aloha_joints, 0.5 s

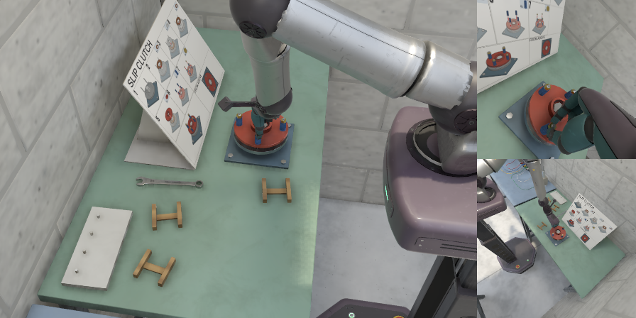R joints 1 68 -30 111 29 -13 38, 418 -275 958, 0 0 -100, 24 -97 0, 1, tips 16 35 124, 16 56 125, 7 45 63, -10 42 56, -22 42 50. Torso joints 928. Base. Camera 308 679 1875, 11 -68 -73, -99 -16 0
[0.019, 1.184, -0.520, 1.931, 0.499, -0.230, 0.667, 0.01, 0.016, 0.035, 0.124, 0.016, 0.056, 0.125, 0.007, 0.045, 0.063, -0.010, 0.042, 0.056, -0.022, 0.042, 0.050, 0.928, 0.000, 0.000, 0.000]

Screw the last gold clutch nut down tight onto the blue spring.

[-0.025, 1.206, -0.559, 1.915, 0.562, -0.173, 0.688, 0.00, 0.026, 0.063, 0.111, 0.021, 0.031, 0.113, 0.007, 0.045, 0.063, -0.010, 0.043, 0.056, -0.021, 0.042, 0.050, 0.928, 0.000, 0.000, 0.000]
